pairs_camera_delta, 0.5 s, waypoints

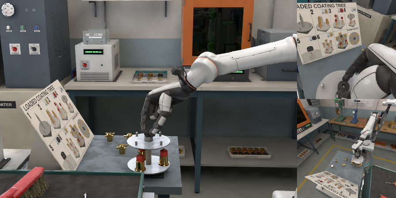R 2 104 1265, -36 93 -5, -62 -20 76, 13, tips 23 41 177, 23 88 179, 9 64 89, -15 61 79, -31 59 72. Base. Camera 588, 0 -97 -26

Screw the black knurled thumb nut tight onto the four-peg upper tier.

position x=+1 y=+2 z=+0 rotation rx=+0.4 ry=+8.5 rz=+2.0 grip=-13 thumb thumb_x=+1 thumb_y=+20 thumb_z=-6 index index_x=+2 index_y=-19 index_z=-6 middle middle_x=+0 middle_y=-1 middle_z=+1 ring ring_x=+0 ring_y=+0 ring_z=+0 little little_x=+1 little_y=+0 little_z=+0 | base forward=+0 left=+0 turn_left=+0.0
